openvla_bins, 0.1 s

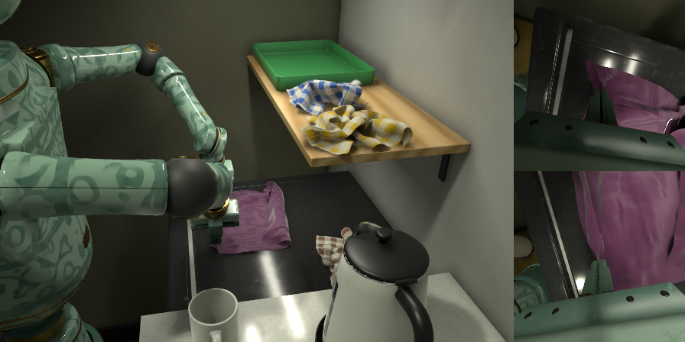R -101 167 1071, -3 68 73, 99 -8 11, 2. L -123 80 1230, -2 76 65, 98 -12 17, 2. Base. Camera 679, -1 -87 -48

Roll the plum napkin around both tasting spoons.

128 128 128 128 128 128 1 128 128 128 128 128 128 3 128 128 128
